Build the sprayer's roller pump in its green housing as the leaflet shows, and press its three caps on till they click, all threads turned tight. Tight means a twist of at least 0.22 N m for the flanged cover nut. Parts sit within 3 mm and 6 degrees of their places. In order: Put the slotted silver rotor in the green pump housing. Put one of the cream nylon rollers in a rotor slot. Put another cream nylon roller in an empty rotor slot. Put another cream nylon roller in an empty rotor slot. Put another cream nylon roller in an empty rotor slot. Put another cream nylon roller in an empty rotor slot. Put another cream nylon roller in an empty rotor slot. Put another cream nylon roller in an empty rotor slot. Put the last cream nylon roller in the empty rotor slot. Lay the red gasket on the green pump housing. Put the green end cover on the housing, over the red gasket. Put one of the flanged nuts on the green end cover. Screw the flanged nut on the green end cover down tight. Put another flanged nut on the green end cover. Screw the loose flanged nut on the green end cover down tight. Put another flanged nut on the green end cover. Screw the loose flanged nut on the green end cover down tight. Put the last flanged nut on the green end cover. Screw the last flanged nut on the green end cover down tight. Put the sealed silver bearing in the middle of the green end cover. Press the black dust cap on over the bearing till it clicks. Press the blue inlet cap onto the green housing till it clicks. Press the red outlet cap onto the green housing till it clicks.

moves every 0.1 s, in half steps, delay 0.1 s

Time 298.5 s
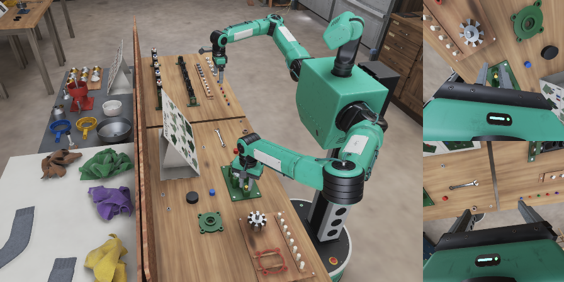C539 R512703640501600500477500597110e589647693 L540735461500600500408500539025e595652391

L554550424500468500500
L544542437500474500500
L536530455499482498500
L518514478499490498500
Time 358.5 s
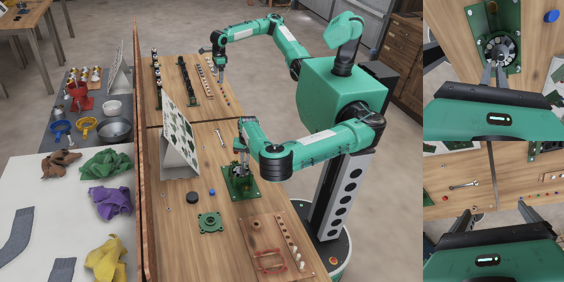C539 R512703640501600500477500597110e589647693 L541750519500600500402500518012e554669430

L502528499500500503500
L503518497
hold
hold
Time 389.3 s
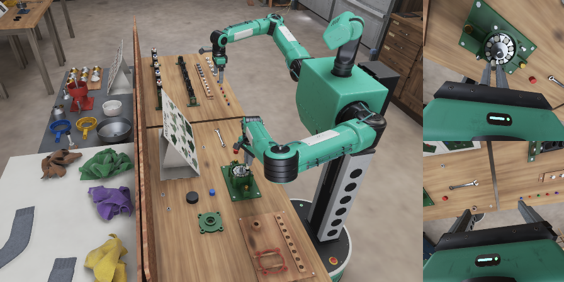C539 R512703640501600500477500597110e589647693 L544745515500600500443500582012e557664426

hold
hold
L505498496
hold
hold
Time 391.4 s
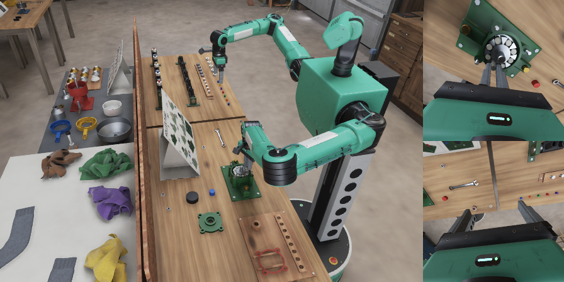C539 R512703640501600500477500597110e589647693 L544753514500600500443500582012e557670426

L504504499
hold
hold
L502498499500500500510
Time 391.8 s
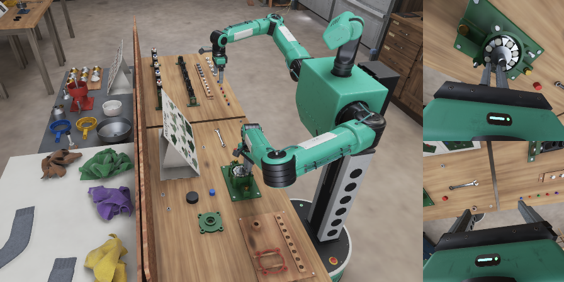C539 R512703640501600500477500597110e589647693 L544754514500600500443500582012e556670426

L502498499500500500508
hold
hold
hold
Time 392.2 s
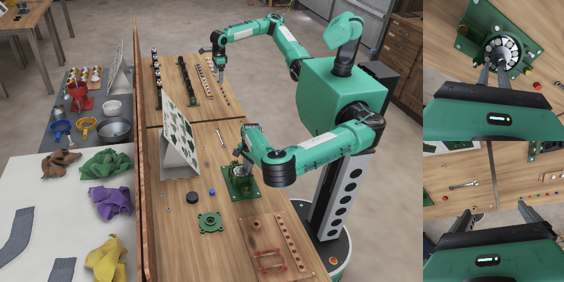C539 R512703640501600500477500597110e589647693 L544754514500600500443500582020e556670426

hold
Re496498498 L502466499e502474499
L502438499
L503454497
hold
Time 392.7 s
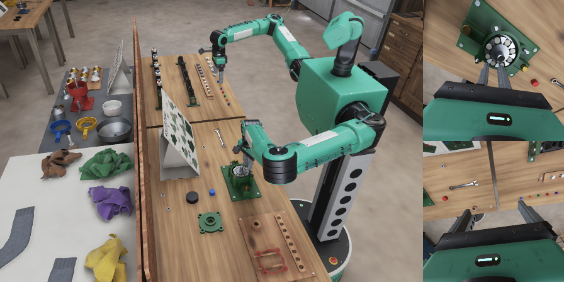C539 R512703640501600500477500597110e589647693 L544746514500600500443500582020e557664426

L502498499
hold
hold
hold
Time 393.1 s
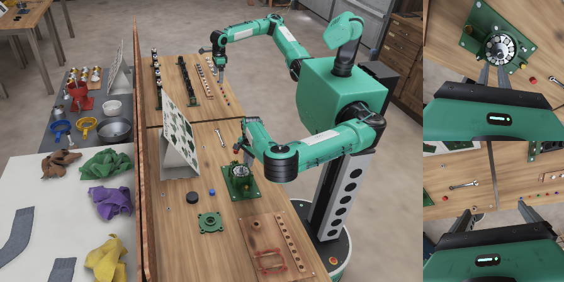C539 R512703640501600500477500597110e589647693 L544746514500600500443500582020e557664426

L506490479500502500540
L508484457500504500540
L511488431500506500540
L513494409500508500540
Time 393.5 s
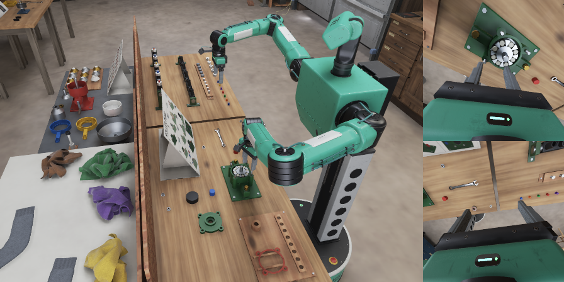C539 R512703640501600500477500597110e589647693 L545744506500600500445500584062e563663418

L514498400500508500540e567492421
L517500401500508500521e573490425
L515502402500508500500e578494428
L514506403500508500500
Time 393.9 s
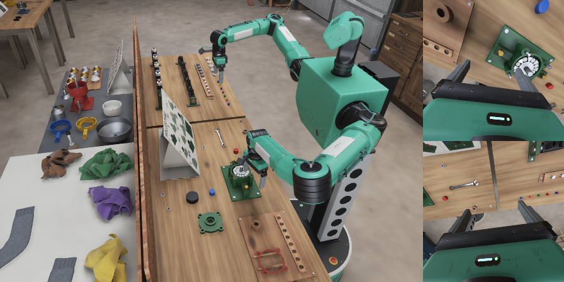C539 R512703640501600500477500597110e589647693 L548744483500600501451500587105e579661400

L515514402500508500500
L515520402498508501500
L516522404497506500500
L515522405499506498500e578508462
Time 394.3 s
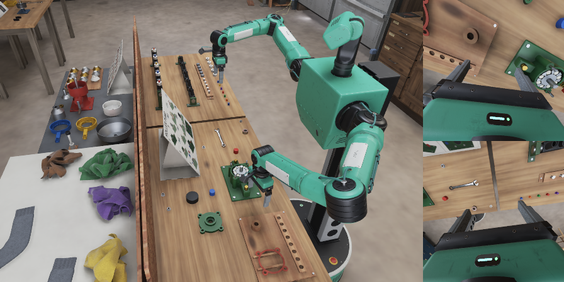C539 R512703640501600500477500597110e589647693 L551748462500600500456500590105e599664387

L514524403500508500500e580502465
L514524403500508500500
L515524405498508501500
L515524405498508501500
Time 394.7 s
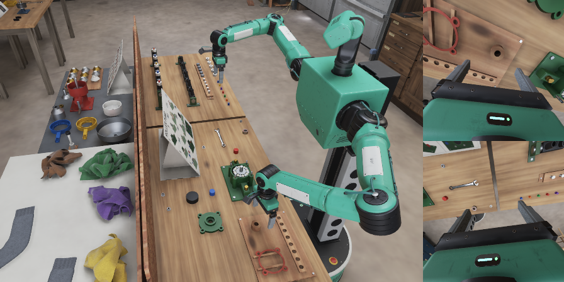C539 R512703640501600500477500597110e588647693 L554754440500600500462500592105e617665380

L515522405500508500500
L515522405499508498500
L515524405499508498500
L514522410500506500500
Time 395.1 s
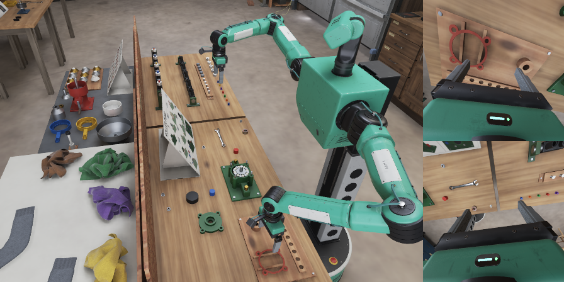C539 R512703640501600500477500597110e588647693 L557759419501600500468500595105e632668377

L511516429498506501500
L509512448
L506506472
L502500490500500500500
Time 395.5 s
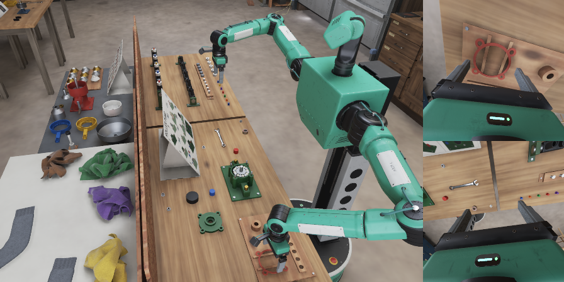C539 R512703640501600500477500597110e588647693 L558762407500600500471500596105e638669377

hold
L501498502
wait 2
L501498502
L501498504
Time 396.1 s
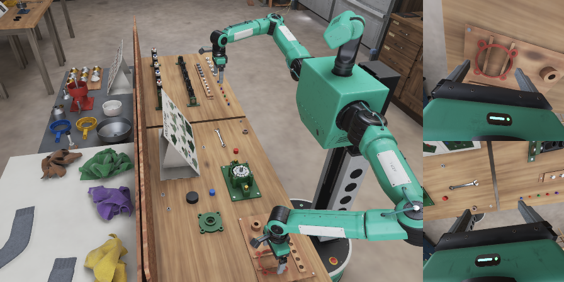C539 R512703640501600500477500597110e588647693 L558762407500600500471500596105e638669377

hold
hold
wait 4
L502508499
L502520499500500503500
